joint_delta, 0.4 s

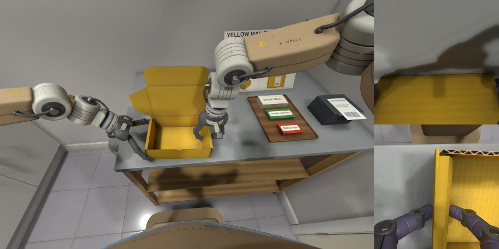R joints 108 9 -115 95 -63 13 90, 393 -105 846, 0 5 -100, 6 100 5, 16, tips 0 -11 144, 0 22 146. L joints 91 39 -112 97 -29 22 -29, 405 102 837, -4 -71 -71, 100 -5 0, 126, tips 0 79 143, 0 -79 142. Torso joints 442. Base. Head -5 52. Camera 102 -5 1304, 62 -5 -79, -8 -100 0

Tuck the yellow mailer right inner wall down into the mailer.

R499501501501502498501484t500524489i500467485 L500498500498499501502500t500468508i500550508 B500500500
